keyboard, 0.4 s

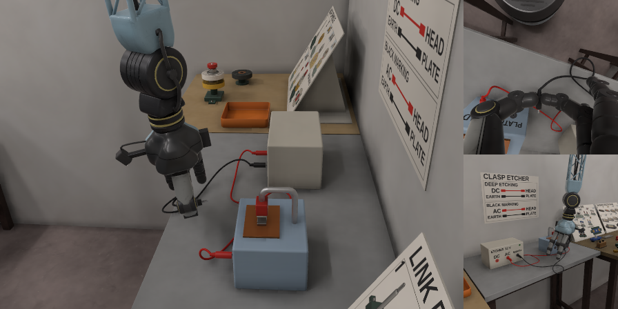R -103 483 720, 12 99 6, -15 -4 99, 3, tips 0 -17 156, 30 95 176, 0 10 159, -30 94 176. Camera 547, -2 46 89, 100 5 0

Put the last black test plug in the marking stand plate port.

> d8 f9 s38 k2 e11 j8 x3
